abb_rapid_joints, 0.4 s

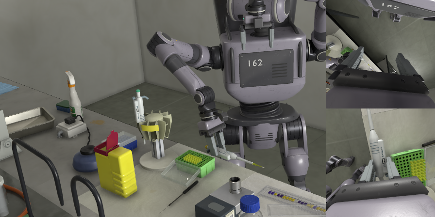R joints -52 142 33 102 -66 40 -2, 496 -240 56, 23 17 -96, 71 -71 5, 34. L joints 151 -2 -98 74 -29 98 -104, 274 -54 375, 0 0 -100, 0 100 0, 94. Torso joints 390. Camera 2086 -325 912, -92 -6 -39, -2 99 -10
T_ROB_R: MoveAbsJ [-52.2,142.3,33.4,102.2,-65.7,40.5,-2.4], vmax, fine, tool0;
T_ROB_R: g_MoveTo 34.3;
T_ROB_L: MoveAbsJ [150.7,-2.5,-98.4,74.1,-28.8,97.7,-103.7], vmax, fine, tool0;
T_ROB_L: g_MoveTo 94.0;
Set_torso [390.3];

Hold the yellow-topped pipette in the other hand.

T_ROB_R: MoveAbsJ [-43.7,136.7,38.7,105.2,-62.8,49.4,-10.6], vmax, fine, tool0;
T_ROB_R: g_MoveTo 0.9;
T_ROB_L: MoveAbsJ [146.7,0.4,-97.0,74.4,-29.0,94.2,-107.1], vmax, fine, tool0;
T_ROB_L: g_MoveTo 87.0;
Set_torso [391.5];
